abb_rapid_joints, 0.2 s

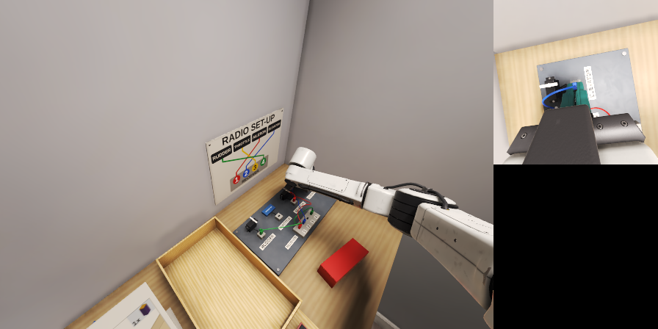R joints 80 59 -99 76 32 -77 97, 746 -494 60, 1 -48 -88, -100 -2 0, 7. Torso joints 520. Base. Head -45 38. Camera 504 134 654, 56 -55 -61, -70 -71 0
MoveAbsJ [80.3,59.4,-98.7,75.7,32.2,-77.4,97.2], vmax, fine, tool0;
g_MoveTo 6.9;
Set_torso [519.6];
Set_base [0.0,0.0,0.0];
Set_head [-44.6,37.9];

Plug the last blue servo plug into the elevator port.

MoveAbsJ [80.1,59.0,-98.8,74.9,31.9,-76.7,97.1], vmax, fine, tool0;
g_MoveTo 0.0;
Set_base [0.1,-0.1,0.0];
Set_head [-44.4,38.0];
